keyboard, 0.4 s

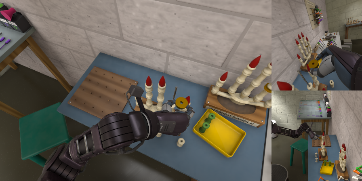R 88 412 192, 35 57 74, 90 0 -43, 15, tips 13 20 104, 12 59 105, 5 37 54, -8 35 49, -18 35 44. Base. Camera 672, -7 86 51, 100 8 0

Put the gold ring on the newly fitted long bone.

> a4 r5 w47 e1 x15 thumb 0 2 0 index 1 -2 0 middle 0 0 -1 ring 0 1 -1 little 0 0 -1
